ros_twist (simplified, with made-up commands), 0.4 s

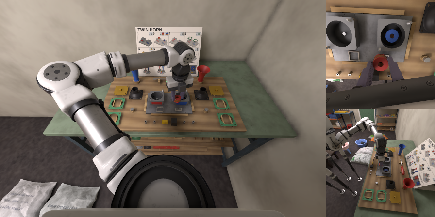R 665 -71 972, 0 -1 -100, 26 -97 1, 34. Base. Head 0 52. Camera 245 0 1424, 61 0 -79, 0 -100 0

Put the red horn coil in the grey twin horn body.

twist: {linear: {x: 0.105, y: 0.193, z: 0.011}, angular: {x: 0.00, y: 0.00, z: 0.00}}
gripper: {position: 0.030}
cmd_vel: {linear: {x: 0.000, y: 0.000}, angular: {z: 0.000}}
head: {pan: 0.00, tilt: 0.00}
